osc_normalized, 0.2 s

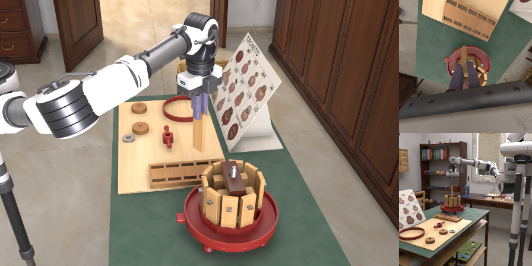R 738 21 295, 1 0 -100, 76 64 1, 11. Base. Camera 679 -900 858, 5 83 -56, 100 -5 2

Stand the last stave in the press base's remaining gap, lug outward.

[0.198, -0.194, 0.112, 0.009, 0.007, -0.391, 1.00, 0.000, 0.000, 0.000]
